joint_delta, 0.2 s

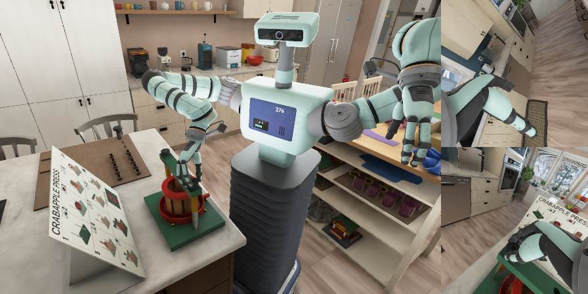R joints 95 55 -80 123 -147 80 -88, 452 -27 221, 6 40 -92, 99 -13 1, 21, tips 11 28 106, 20 60 108, 2 64 108. L joints 53 134 -18 122 140 -93 79, 310 391 423, 0 0 -100, -91 -42 0, 81, tips 13 10 103, 18 -89 104, 3 -90 105. Torso joints 331. Base. Camera 836 380 644, -67 -55 -49, -64 77 1

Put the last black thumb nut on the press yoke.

R602393417467448724706485t501519494i499492499m501488497 L500498497501497502500500 T501 B500500500
